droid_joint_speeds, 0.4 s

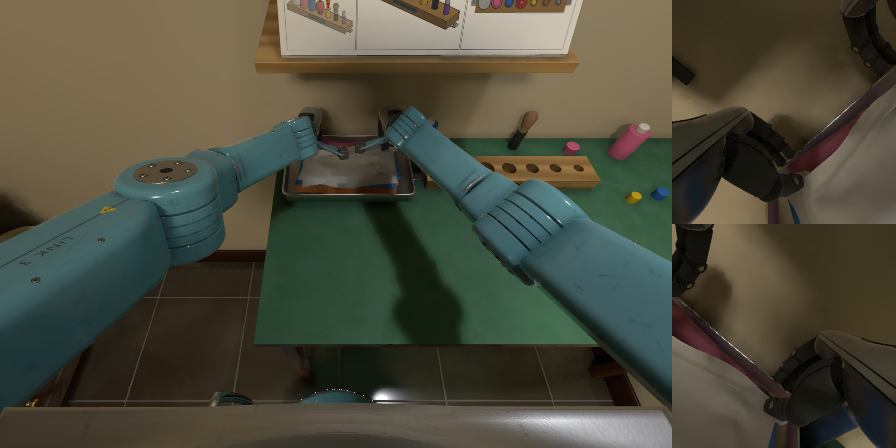R joints 61 0 -45 31 -1 -33 47, 728 -119 820, 29 0 -96, 96 -2 29, 22, tips 15 28 124, 21 65 125, 4 65 125. L joints 71 -8 -94 19 21 -27 75, 722 52 821, 32 -1 -95, -95 2 -32, 21, tips 15 -29 124, 21 -65 125, 4 -65 125. Torso joints 318. Base. Head 0 57. Camera 134 0 1360, 54 0 -84, 0 -100 0

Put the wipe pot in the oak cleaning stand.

[-0.15, 0.18, 0.02, 0.59, 0.01, -0.33, -0.02, 0.75, 0.000, 0.000, 0.000, 0.000, 0.000, 0.000, 0.000, 0.000, 0.000, 0.09, 0.35, -0.02, 0.77, -0.09, -0.40, 0.16, 0.75, 0.000, 0.000, 0.000, 0.000, 0.000, 0.000, 0.000, 0.000, 0.000, -0.001, 0.000, 0.000, 0.000, 0.00, 0.00]
